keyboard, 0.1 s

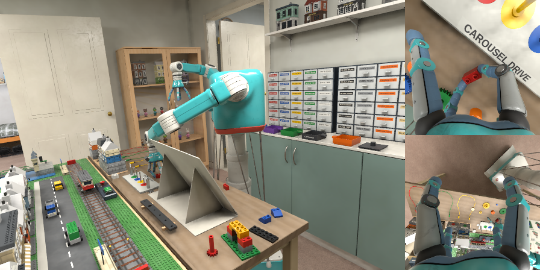R -171 116 1744, 0 100 -1, 1 -1 -100, 126, tips 0 -73 123, 72 0 123, 0 72 123, -72 0 123. L -281 492 1293, 8 98 -17, -90 0 -44, 31, tips 0 22 123, 93 0 111, 0 -23 123, -96 0 109. Base. Camera 1269, -2 22 98, 100 8 0

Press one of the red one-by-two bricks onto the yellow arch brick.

L> x19 thumb 0 -7 -3 index -3 0 2 middle 0 10 -5 ring 2 0 2
